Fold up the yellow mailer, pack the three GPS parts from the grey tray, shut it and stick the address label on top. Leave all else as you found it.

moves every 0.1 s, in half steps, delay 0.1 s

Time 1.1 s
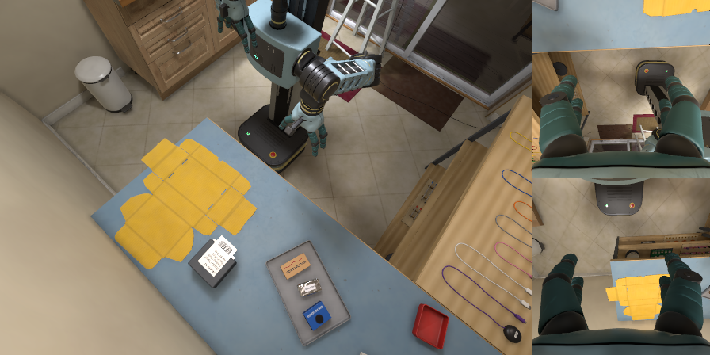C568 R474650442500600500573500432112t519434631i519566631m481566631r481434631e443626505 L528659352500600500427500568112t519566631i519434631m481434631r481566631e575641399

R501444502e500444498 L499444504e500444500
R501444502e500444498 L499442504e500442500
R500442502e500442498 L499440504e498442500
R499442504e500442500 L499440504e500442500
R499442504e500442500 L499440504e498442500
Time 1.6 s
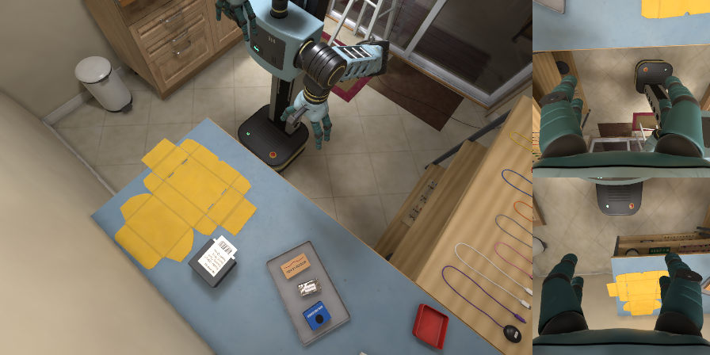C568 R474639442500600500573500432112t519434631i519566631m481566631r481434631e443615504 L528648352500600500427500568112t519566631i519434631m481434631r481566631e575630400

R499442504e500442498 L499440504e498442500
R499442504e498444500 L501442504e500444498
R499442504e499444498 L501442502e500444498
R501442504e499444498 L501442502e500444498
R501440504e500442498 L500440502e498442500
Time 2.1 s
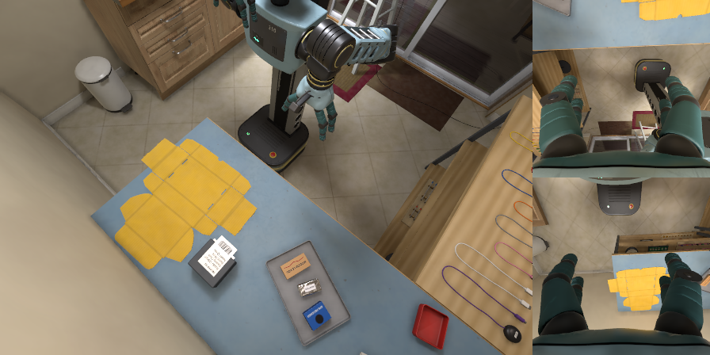C568 R474627442500600500573500432112t519434631i519566631m481566631r481434631e443603505 L528637352500600500427500568112t519566631i519434631m481434631r481566631e575619399

R501440504e502442499 L499438504e498440500
R499440504e502442499 L499440504e498442500
R499444504e500444498 L501442504e500444500
R499446504e500444500 L501444504e500444500
R499446504e498444500 L501444504e500444500
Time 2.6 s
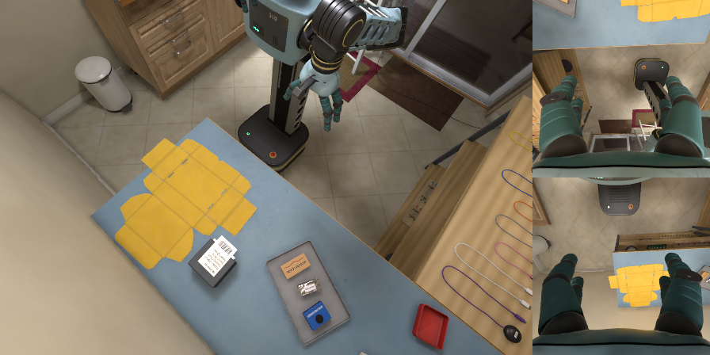C568 R474616442500600500573500432112t519434631i519566631m481566631r481434631e443592505 L528625352500600500427500568112t519566631i519434631m481434631r481566631e574607400

R501448504e498444500 L499448504e502446499
R501456504e496446501 L499456504e507450498
R501468504e496458501 L499468504e505462497
hold
hold
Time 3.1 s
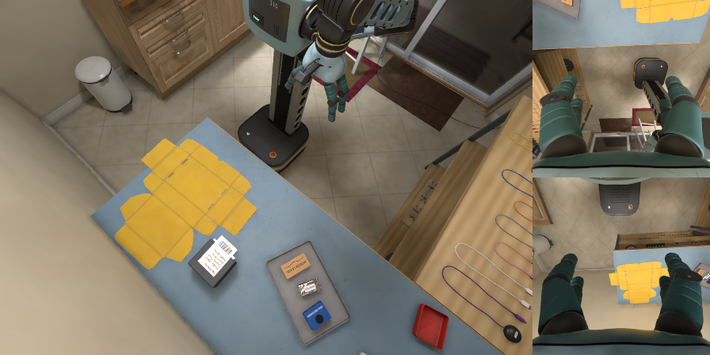C568 R474606442500600500573500432112t519434631i519566631m481566631r481434631e443581505 L528616352500600500427500568112t519566631i519434631m481434631r481566631e575597399

R500496502
hold
hold
L501496504
hold
B502502500
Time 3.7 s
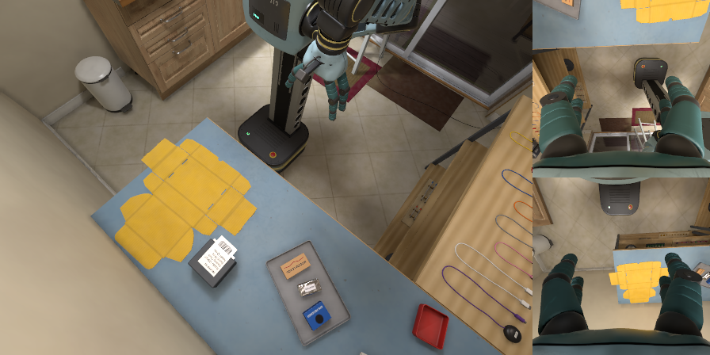C568 R474605442500600500573500432112t519434631i519566631m481566631r481434631e442580505 L528615352500600500427500568112t519566631i519434631m481434631r481566631e576596399

B508509501
B517519503
B527529505
B535538506
B541544506
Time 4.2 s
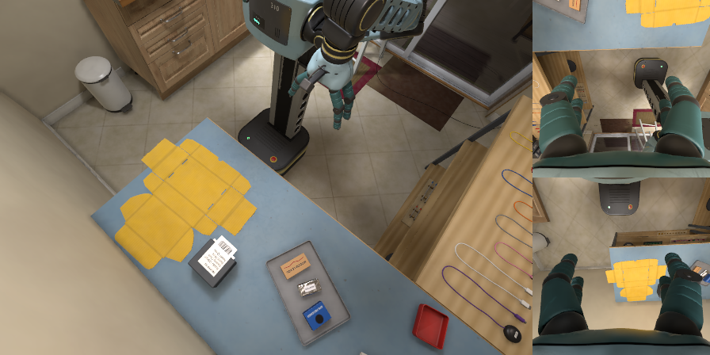C568 R476605431500600499574499433112t519434631i519566631m481566631r481434631e443580495 L530614342500600500426500567112t519566631i519434631m481434631r481566631e577596391

B544548507
B544548507
B541545507
B536539506
B530532505
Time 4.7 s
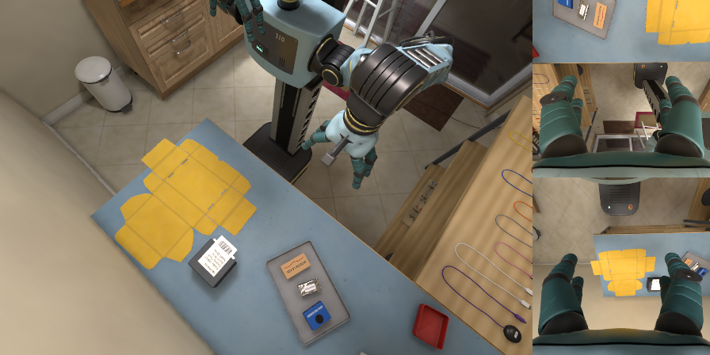C568 R480606396500600500576500435112t519434631i519566631m481566631r481434631e446580462 L537616308500600501424499566112t519566631i519434631m481434631r481566631e582596361

B521523503
B511512501
hold
hold
hold
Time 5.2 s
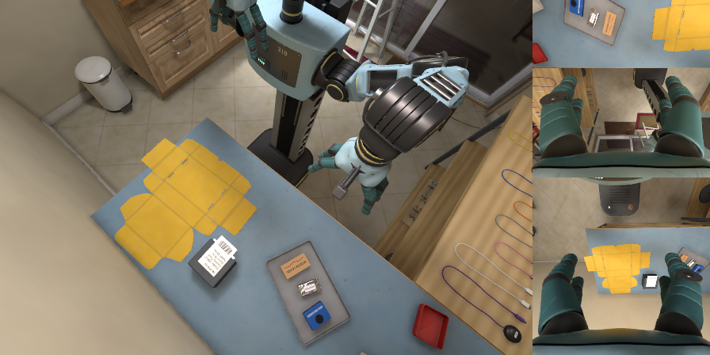C568 R482605385500600500576500435112t519434631i519566631m481566631r481434631e447580448 L539615298500600500424500565112t519566631i519434631m481434631r481566631e585596348

hold
hold
hold
hold
hold
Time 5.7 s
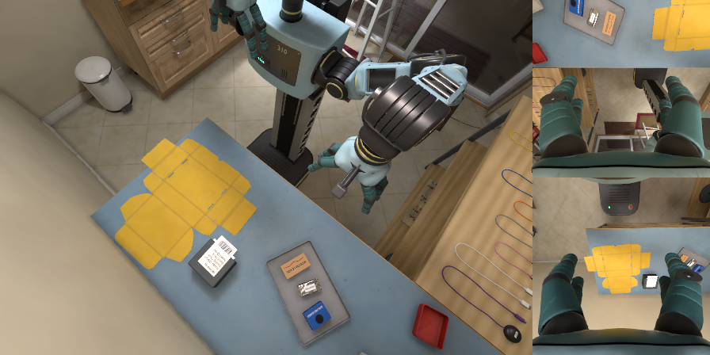C568 R482606385500600500576500435112t519434631i519566631m481566631r481434631e447580447 L539615297500600501424500565112t519566631i519434631m481434631r481566631e584596348

hold
L497500503500498500500
R500500500 L487508495499490498500
L468522486497478495500e475502484
L443536480494462490500e460506472
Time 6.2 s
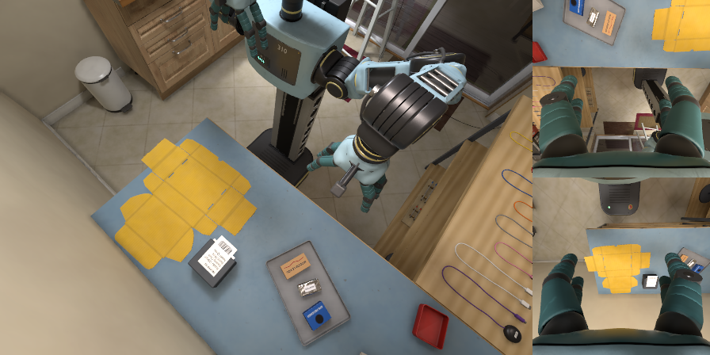C568 R482605386500600500576500435112t519434631i519566631m481566631r481434631e447580448 L538616297500600500422500563112t519566631i519434631m481434631r481566631e584596347

L418556474493446488500e442514459
L392578471489432487500e427522451
L373604471486420488500e415534444
L358630476485412492500e406550440
L348654483484406496500e400568436
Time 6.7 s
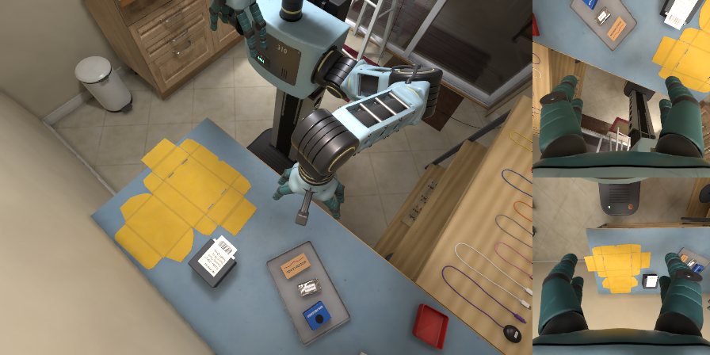C568 R482605386500600500576500435112t519434631i519566631m481566631r481434631e447580448 L520629291510599497404511527112t519566631i519434631m481434631r481566631e573598340

L344674499487404501500e400586438
L348688516491402504500e405600444
L358692535496402509500e413610452
L373688549500404510500e425614463
L391676558503412511500e437612472
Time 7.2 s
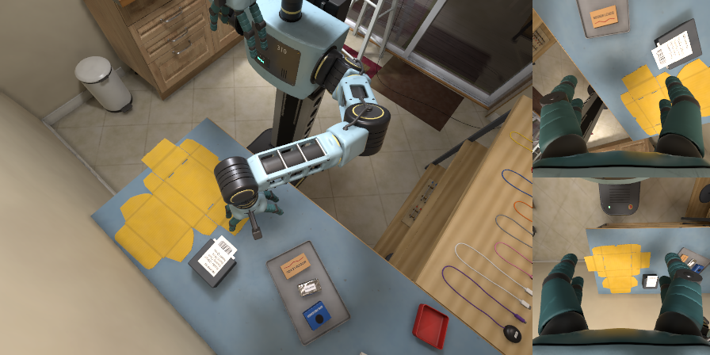C568 R482605385500600500576500435112t519434631i519566631m481566631r481434631e447580448 L490664292513599498408512462112t519566631i519434631m481434631r481566631e553614328

L411656561506420510500e449604481
L430628557506434508500e464592489
L451596548507448506500e472568495
L469560534505466505500e482544498
L485532521e492528498
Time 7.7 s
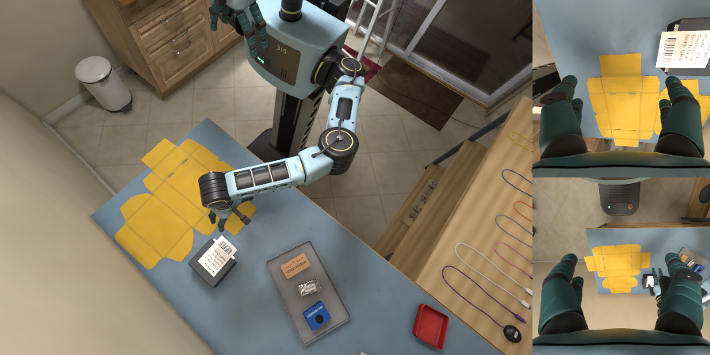C568 R482605385500600500576500435112t519434631i519566631m481566631r481434631e447580448 L475691302508599507436510424112t519566631i519434631m481434631r481566631e543633325

L493510511e496512499
hold
hold
hold
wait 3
L503496505
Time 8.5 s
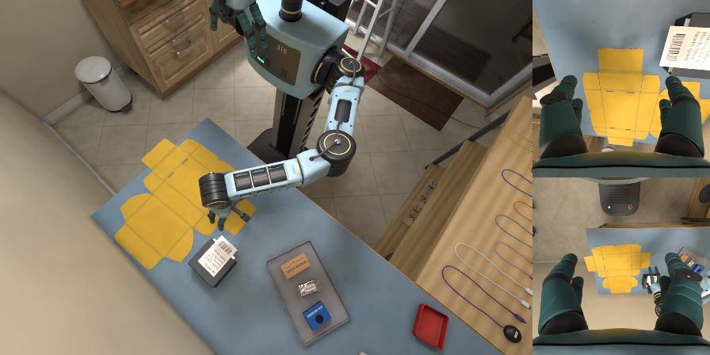C568 R482605386500600500576500435112t519434631i519566631m481566631r481434631e447580448 L473694303506599508440510421112t519566631i519434631m481434631r481566631e542636324

hold
hold
L501498504
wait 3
R496502499498502500500
R487506486495506497500
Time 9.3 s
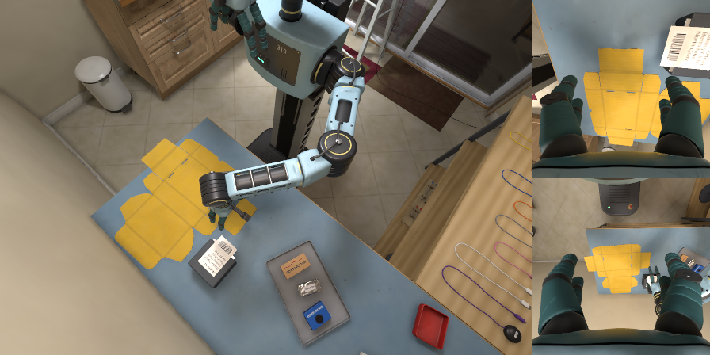C568 R482605386500600500576500435112t519434631i519566631m481566631r481434631e447580448 L474694304506599508440510421112t519566631i519434631m481434631r481566631e543636324

R473512467489512495500
R456520444482520491500e461522484
R435530420474530488500e446534478
R416542399467538484500e430544477
R392554379459546482500e417556476
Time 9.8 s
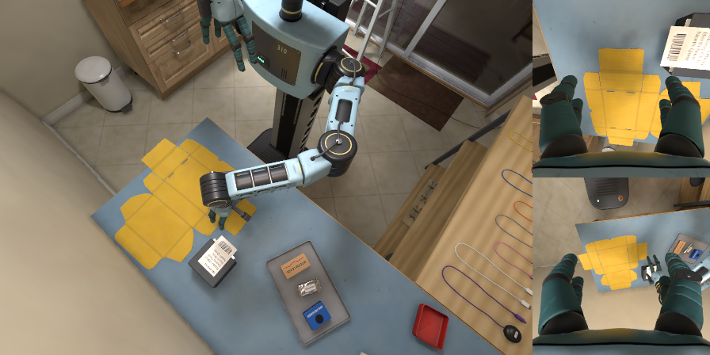C568 R475609375505599490568490427112t519434631i519566631m481566631r481434631e443582446 L474694304506599508440510421112t519566631i519434631m481434631r481566631e543636324

R371568363453552480500e409568478
R348584354449558479500e400584480
R325602350444564478500e395602485
R305622355440568477500e393618492
R289646368438568477500e394636503
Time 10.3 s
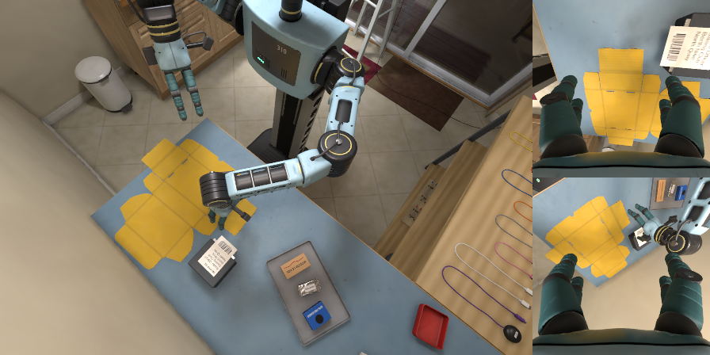C568 R447624346509590458534457416112t519434631i519566631m481566631r481434631e426596441 L474694304506599508440510421112t519566631i519434631m481434631r481566631e543636324

R282668389435566478500e399654517
R288690417434556484500e410664532
R306704451431538496500e422674549
R342706488427512511500e437676571
R384700527427488529500e455668592 Le494502501
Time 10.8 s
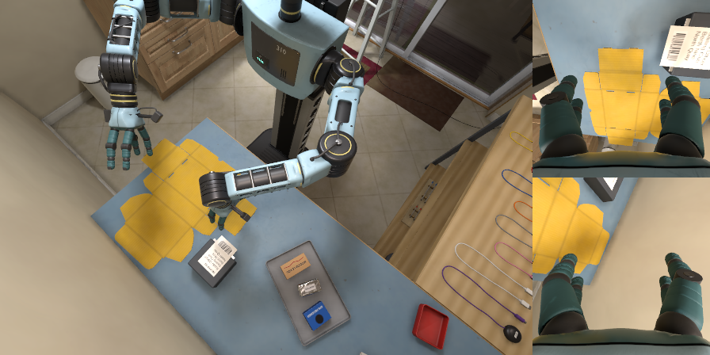C568 R406658325496564423497423436112t519434631i519566631m481566631r481434631e407624443 L473694304506599508440510421112t519566631i519434631m481434631r481566631e543636324

R433670556427468548500
R478600554423452570500
R524510528422438590500e499568539
R566440500425426603500e503530497
R602416488437414608500e504500466
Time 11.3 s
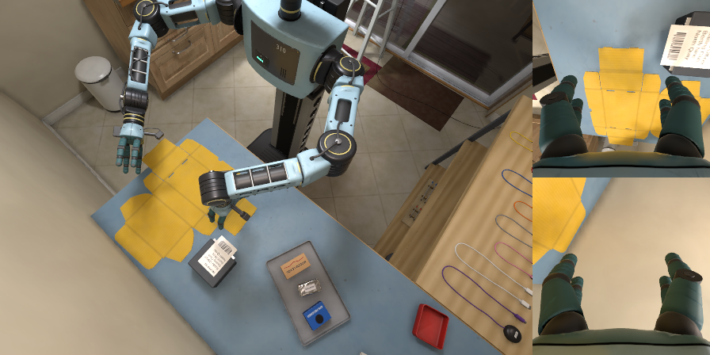C568 R395678331504518402542410486112t519434631i519566631m481566631r481434631e401650459 L473694304506599508440510421112t519566631i519434631m481434631r481566631e543636324

R621434495454406610500e506484452
R624476514473400611500e507474444
R606522536492402609500e508472449
R579562554511404606500e511470445
R541588568528414604500e513470448
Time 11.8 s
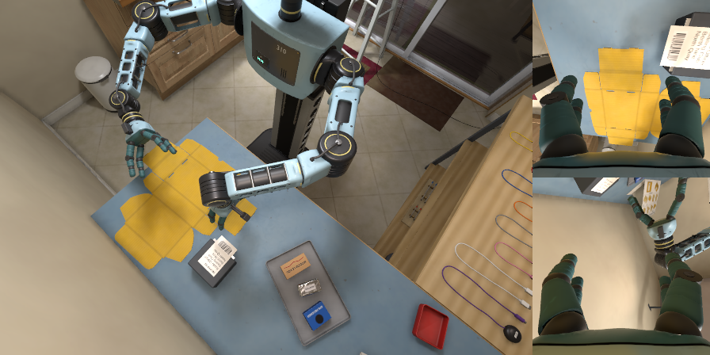C568 R418671332555515418580463547112t519434631i519566631m481566631r481434631e402648453 L473694304506599508440510421112t519566631i519434631m481434631r481566631e543636324

R499600578541424601500e514466452
R461600585552436597500e513468454
R429588590558448590500e515472456
R406568590562460585500e516470459
R394548587561472579500e516470461
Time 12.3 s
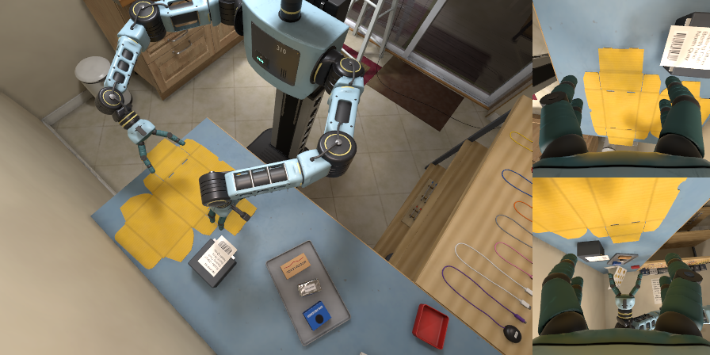C568 R415691348557571460563493577112t519434631i519566631m481566631r481434631e403642445 L473694304506599508440510421112t519566631i519434631m481434631r481566631e543636324

R391526583559480572500e517474465
R395508575554488565500e516478467
R405494567548494557500e514482468
R420486557540498547500e513484472
R437484546532500539500e511488482
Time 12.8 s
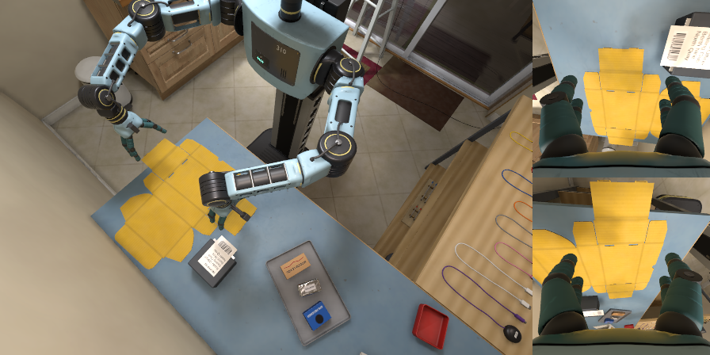C568 R394696364522598496558491581112t519434631i519566631m481566631r481434631e406638440 L473694304506599508440510421112t519566631i519434631m481434631r481566631e543636324

R457486533522500528500
R474488521514500518500
R487492511
hold
hold
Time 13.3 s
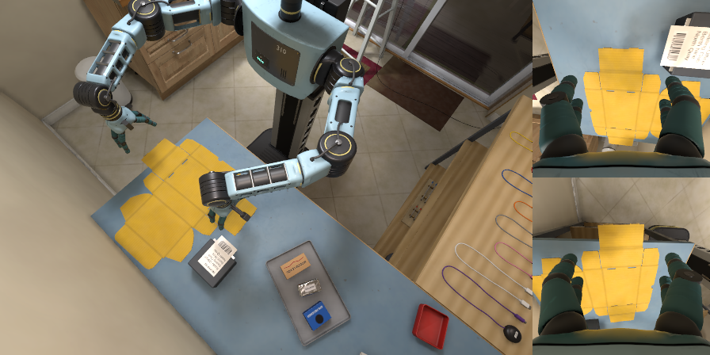C568 R386694369507599508560490580112t519434631i519566631m481566631r481434631e407636438 L473694304506599508440510421112t519566631i519434631m481434631r481566631e543636324

hold
hold
hold
R503498503
R505498503
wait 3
R501520502 L501520502
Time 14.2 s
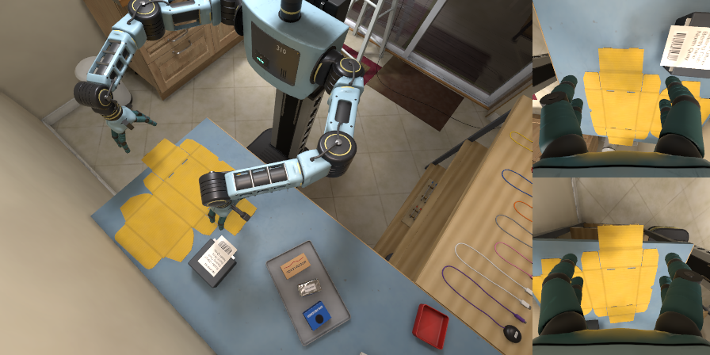C568 R386694369506599508560489580112t519434631i519566631m481566631r481434631e407635438 L473694304506599508440510421112t519566631i519434631m481434631r481566631e543636324

R501544502 L501546502
R501578502 L501580502
R500602502 L500604502
R500620502 L500618502
R500626502 L500624502500498500500
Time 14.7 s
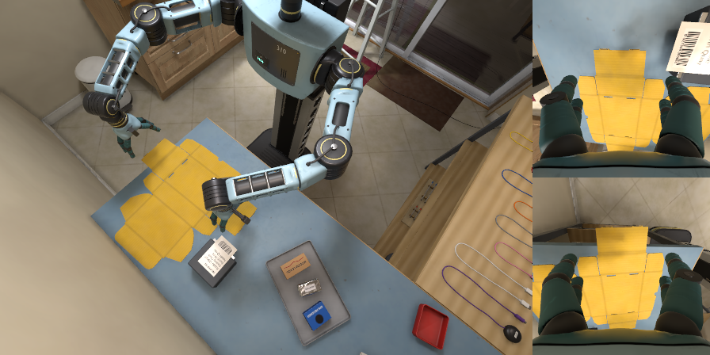C568 R386706369507599509560489579112t519434631i519566631m481566631r481434631e407640437 L473706304506599508440511421112t519566631i519434631m481434631r481566631e542641324

R500626502 L501628502
R500622502 L501624502
R501604502 L503604503
R501580502 L503580505
R503558503 L503558503
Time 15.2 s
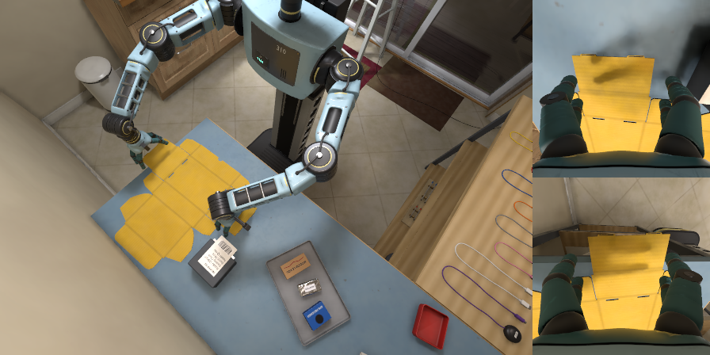C568 R385730369507599509560489580112t519434631i519566631m481566631r481434631e410652433 L473730304507599509441512420112t519566631i519434631m481434631r481566631e538652326

R503542503 L503542505
R503526505 L503526503
hold
hold
hold
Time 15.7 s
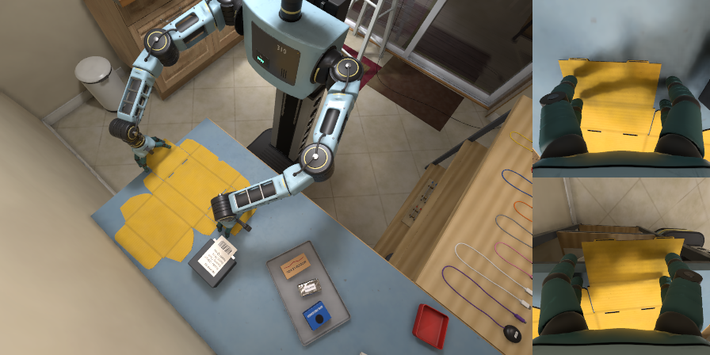C568 R386737370506599508560490580112t519434631i519566631m481566631r481433631e412656431 L473736304506599508441510420112t519567631i519434631m481434631r481567631e537656327

hold
R509500506 L502502511
R520498511r500501501 L505500522
R534498523r500502501 L515498532t500498501r500498501e518488492
R545496534 L529498542
R555496546502502499500r500505502 L544498548502502499500
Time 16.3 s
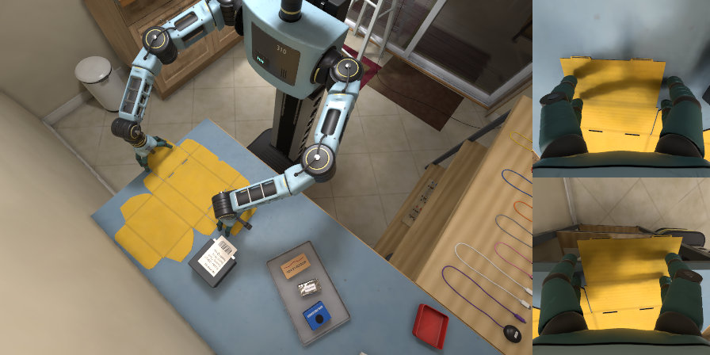C568 R387737370506600508560490580112t519434631i519566631m481566631r481431630e410655434 L474737306506600508441509420112t519568630i519434631m481434631r481568630e539655326

R563496554 L554498550502504499500t500497501r500496502
R573498563502504499500r500505502 L565498553r500496502
R579498571r500505502 L572500559502504499500
R586500577500504498500 L579500563t500498501r500496501
R590500580e482484564 L580500567502504499500
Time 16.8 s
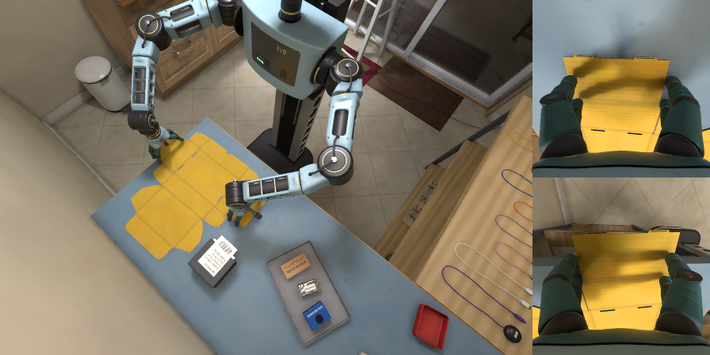C568 R399736380505600508561491579112t519434631i519566631m481566631r481433631e404652447 L483736315506600507439509421112t519565631i519434631m481434631r481567631e550652323

R592500580501504496500r500504501 L582500567
R590498578503504497500 L582500567503504497500t500499500
R590500578503504497500 L582500567503504497500
R589500575502504499500 L579500565
R578500568r500501500 L570500558502504499500t499500500
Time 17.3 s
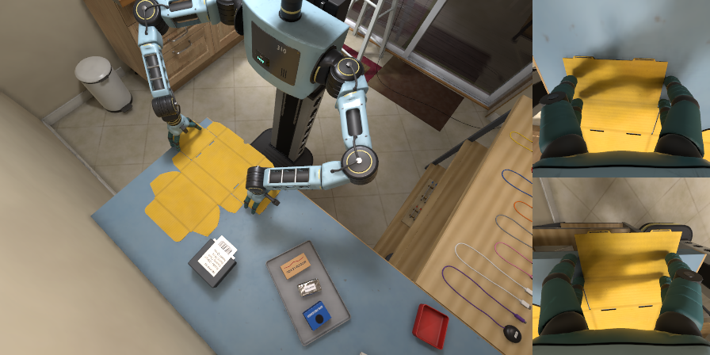C568 R417736395506600507563491577112t519434631i519566631m481566631r481436632e401649460 L499736328506600507437509423112t519565631i519434631m481434631r481565631e566650323

R568500560 L560500550r500499500
R558500549503502497500 L551500543t500501500
R550498541 L545498536502502499500
R527484525500502498500r500500501 L530486520
R507466512 L514466501r500499501
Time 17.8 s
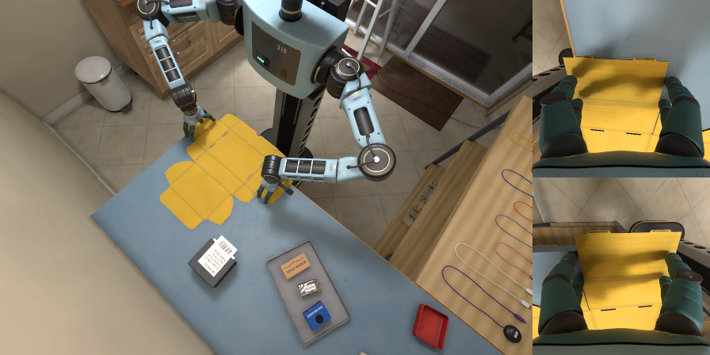C568 R430736407506600508564490576112t519434631i519566631m481566631r481435631e400650467 L511736338506600507436510424112t518566631i519434631m481434631r481565631e576650325

R494432501r500499500e498470516 L502432492r500500501
R494402499e498458518 L498402493r500501500
R496380499r500499499e499450520 L499380498e522458503
R501374502 L501374502r500501499
R501386502 L501384502
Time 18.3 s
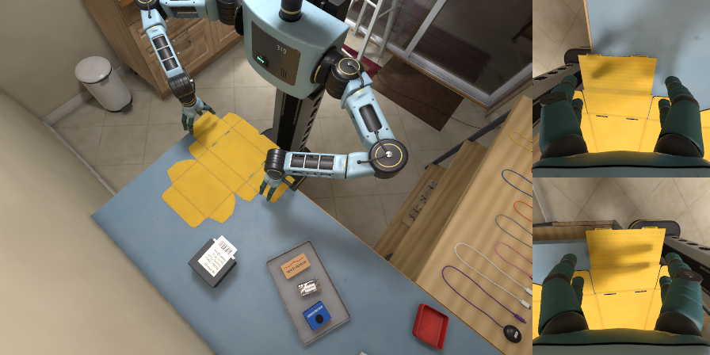C568 R430723408507600507565490575112t519434631i519566631m481566631r481435631e400644472 L512723338506599508436510424112t518566631i519434631m481434631r481565632e581646327

R501406502 L501406502
R500440502 L500438500
R500468500
hold
hold
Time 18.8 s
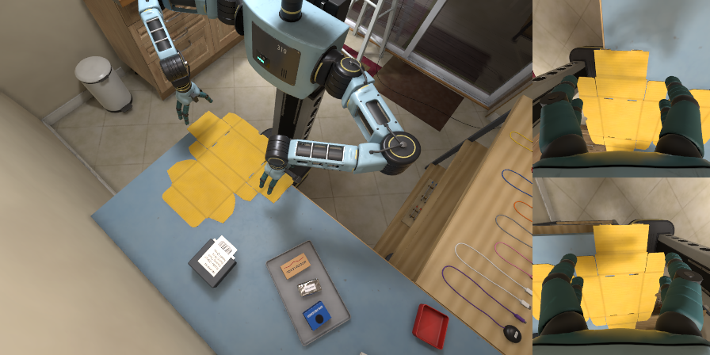C568 R430706408507600507565490575112t519434631i519566631m481566631r481434631e400639475 L512706338507599508436510424112t518566631i519434631m481434631r481566631e584640327

hold
hold
R494496492500508490500t500512500i500488500m500488500r500512500 L488506522498500501500t500488500i500512500m500512500r500487500
R484494480499516479500 L473516543
R470492464496526466500t500511500i500489500m500489500r500512500 L451528573495500503500t500489500i500511500m500511500r500488500
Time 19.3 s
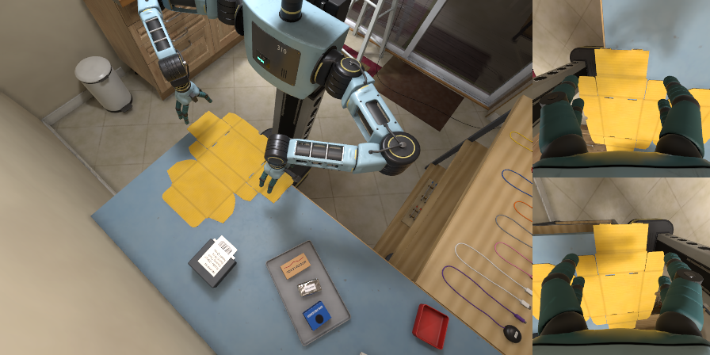C568 R430705407509599508566488574105t519440632i519561632m481561632r481439632e400638475 L511706339507599508436510424105t518560632i519439632m481439632r481561631e584640327

R460492453494534455500t500511499i500490499m500490499r500511499 L436536593495500505500t500490499i500510499m500510499r500489499
R454490445492538449500t500511500i500489500m500489500r500511500 L428542608495500505500t500489500i500511500m500511500r500488500e386510476
R452488443493542445500t500511500i500489500m500489500r500511500 L425544613494500507500t500489500i500511500m500511500r500488500
R455488442491542444500t500512500i500488500m500488500r500512500 L424546615494500507500t500489500i500512500m500512500r500487500
R455490442491544444500t500511500i500489500m500489500r500512500 L424546615494500507500t500489500i500511500m500511500r500488500
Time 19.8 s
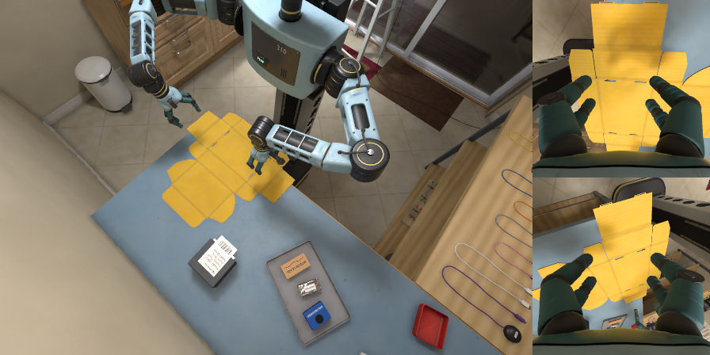C568 R423703397541591499574467558072t519457631i519545631m481545631r481456631e400641474 L498714357505600503436506424072t519543631i519455631m481455631r481543631e566642323

R455490442491544444500t500505500i500490500m500490500r500505500 L430552610496500507500t500489500i500511500m500511500r500488500
R455490442493544445500t500504500i500495500m500495500r500505500 L436558600496500507500t500495500i500510500m500510500r500495500
R455490442493542445500r500503500 L453564575t500495500i500505500m500505500r500495500
R457490442493542445500t500508499i500491499m500491499r500512499 L469568550t500499500i500501500m500501500r500499500e437538522
R458490442493544445500t500502499i500496499m500496499r500504499 L486570525499500504500t500494499i500507499m500507499r500491499
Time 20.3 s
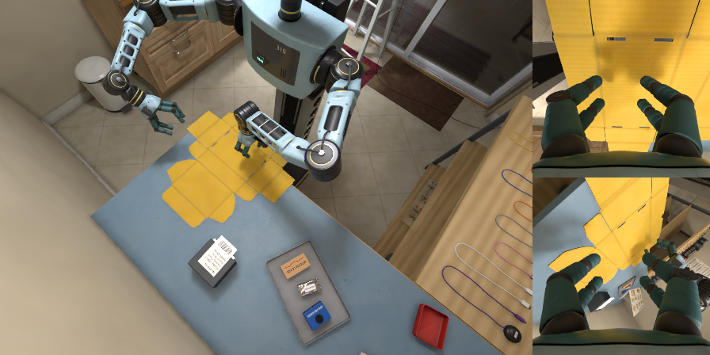C568 R414701385569569479571441539053t519466631i519535631m481535631r481465631e400647469 L485725376502600500435501424048t519532631i519468631m481468631r481532631e540649325

R460492443493544445500t500499500i500499500m500499500r500499500 L495570511t500499500i500501500m500501500r500499500
R461494441493544445500i500503500m500503500r500496500 L501558504497500505500t500494499i500509499m500509499r500492499
R460498443493544445500 L503540503494500507500t500501500i500499500m500499500r500502500
R462514443492542447500 L505522503489500512500i500499500m500499500
R465530448493540451500 L505508503484500515500
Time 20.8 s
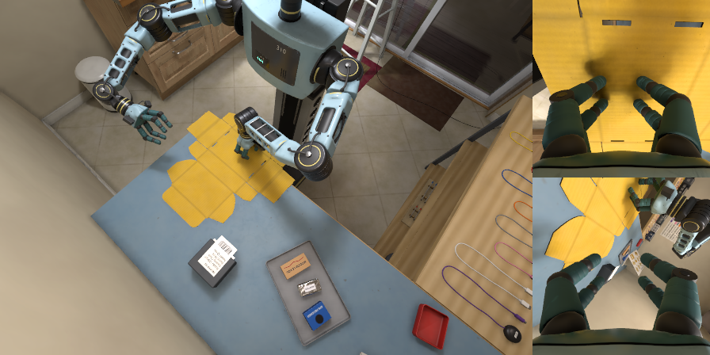C568 R406699373580539455552418523051t519466631i519533631m481533631r481467631e401655461 L484736378499600498435498424039t519528631i519472631m481472631r481527631e535655328

R478552462494530464500 L507502506481500518500
R489562479497518479500 L507502506479500520500r500502500
R498550491 L507502506479500520500i500497501m500497501
L507502506479500520500t500501500m500496501
R504512499 L507502506479500520500
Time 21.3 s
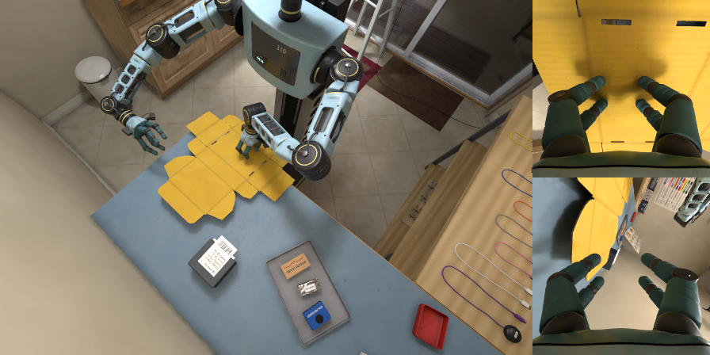C568 R401708367578521441538409519051t519466631i519534631m481534631r481466631e406666451 L484736379488598485437481425042t519530631i519472631m481472631r481530631e533656329

L507502506477500519500i500496501m500496501
L507504506477500519500m500496501
L505504503479500518500m500496501e476510515
L503504503486500513500i500496501
L502502500t500500501i500495501m500496501
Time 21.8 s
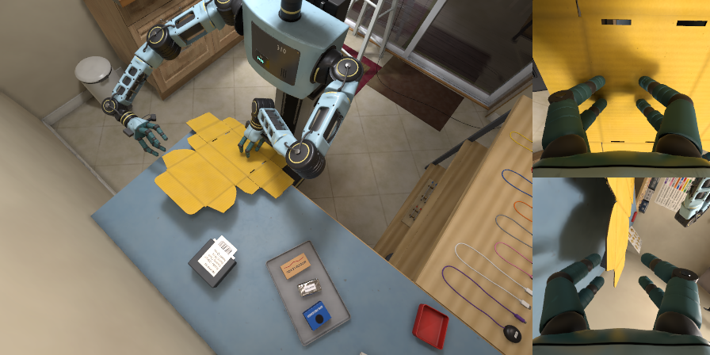C568 R401709366578521441538409518051t519466631i519534631m481534631r481466631e407667450 L485736380476593471440463429043t519530631i519471631m481471631r481530631e530659331

hold
L500502498498500501500
Lm500496500
Lt500501500
L502504499
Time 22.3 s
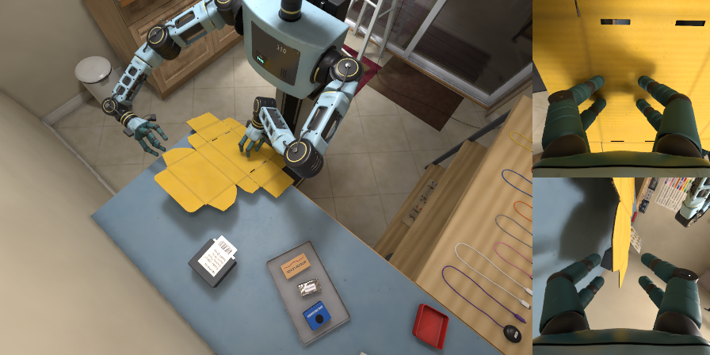C568 R401709366578521441538409518051t519466631i519534631m481534631r481466631e407667450 L485736380474592469441460430043t519530632i519470631m481469631r481530631e528659331

hold
Lm500499500
R502498499 Li500495500
Lm500501500
Lt500501499
hold
Lm500501500
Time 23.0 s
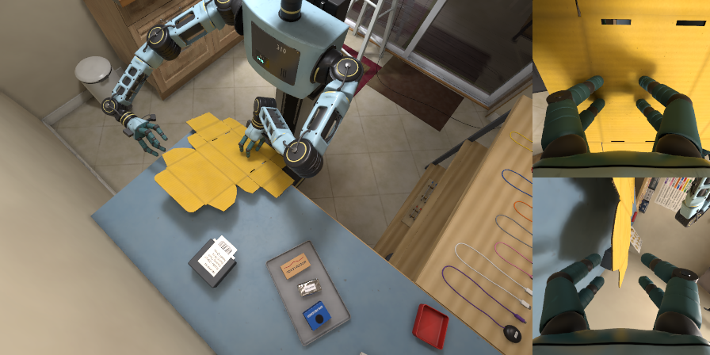C568 R401709366578521441538409518051t519466631i519534631m481534631r481466631e407667450 L485736380474592469441460430046t519531631i519469631m481468631r481530631e528659332

Lt500499500i500499500r500499500
Lt500496500i500507499m500507499r500493499
R512500495t500511500i500489500m500489500r500511500 Lt500491499i500513498m500513498r500487498
R524504485t500508499i500489499m500489499r500511499 Lt500489498i500517497m500517497r500484497
R542508471t500504500i500496500m500496500r500504500 Lt500503501i500498501m500498501r500505501
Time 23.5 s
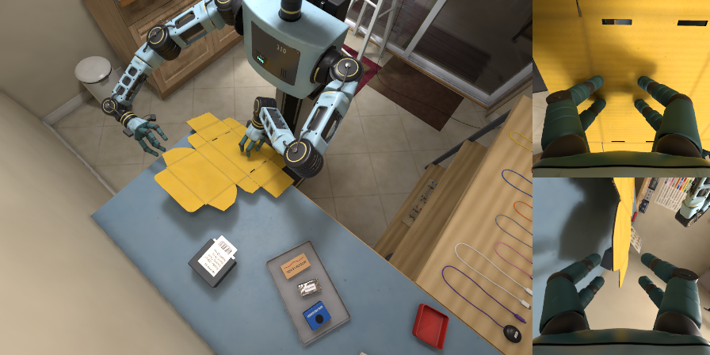C568 R402709366578521441538410518049t519467631i519533631m481533631r481468631e407667450 L485736380474592470441460430040t519527630i519471630m481471630r481525630e528659332

R558514458t500504500i500496500m500496500r500504500 Li500492502
R562514456t500511498i500485496m500485496r500515496 Li500487502m500488502
R545510468t500504500i500497500m500497500r500503500 Lt500503500i500487502m500487502
Rt500509498i500485496m500485496r500515496 Li500487502m500488502
Rt500496501i500505502m500505502r500495502 Li500489502m500489502
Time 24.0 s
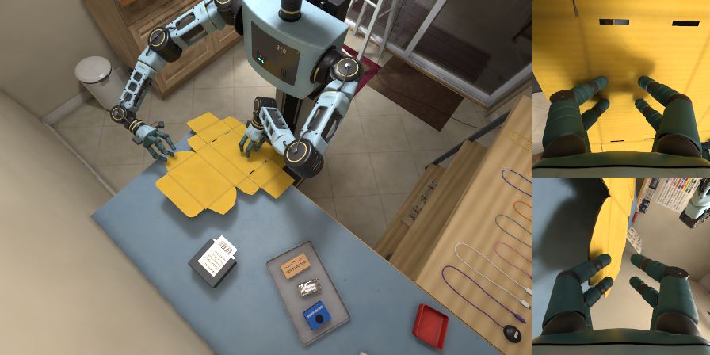C568 R411711359578521442538409518021t519481630i519518629m481518629r481482629e408668449 L485736380474592469441460430040t519530631i519474630m481474630r481529631e528659331

Li500489502m500489502
Rt500493502 L502500500500500500500
hold
Rt500497501
Rt500499500 Lm500495500
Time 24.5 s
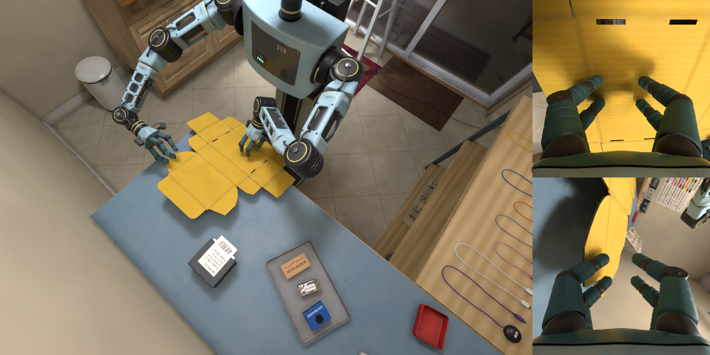C568 R411712359578521441538410518029t519476631i519522631m481522631r481478631e408669449 L485736380474592470441460430047t519530631i519467632m481467632r481530631e528659331

Rt500501500 Li500497500m500497500
Li500498500m500498500
R524504485 L503504497i500499500m500500499
R555512462 L504508493498500501500m500501500
R567516455 L504510493i500500501m500502500
R550512465 Li500501500m500503500
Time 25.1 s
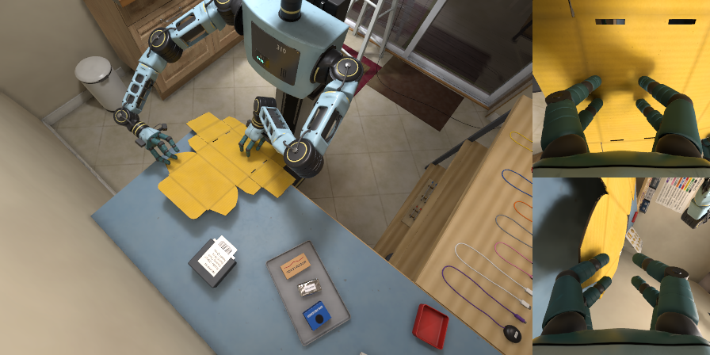C568 R414712357578521441538410518029t519477631i519523631m481523631r481477631e408669448 L485736380474592470440460430047t519530631i519466631m481465631r481530631e528659331

R528506480 Lm500504500
Rt500500499 Li500501500m500504500
L500508490i500501501m500504500
Li500501501m500505500
Li500502501
